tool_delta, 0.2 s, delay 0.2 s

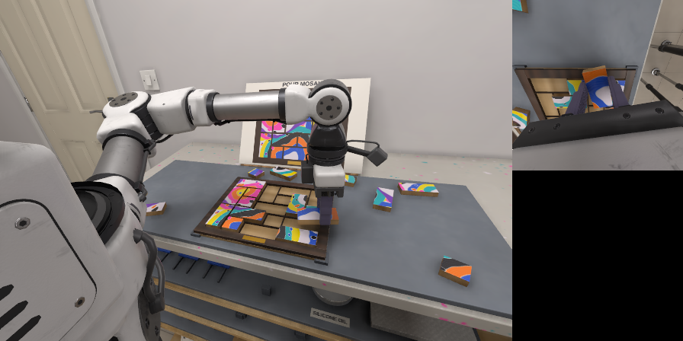R 111 317 390, 0 100 0, -12 0 -99, 37. Base. Camera 389, -4 47 88, 100 9 0

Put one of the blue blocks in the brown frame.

R391508505500499523490 B500500500
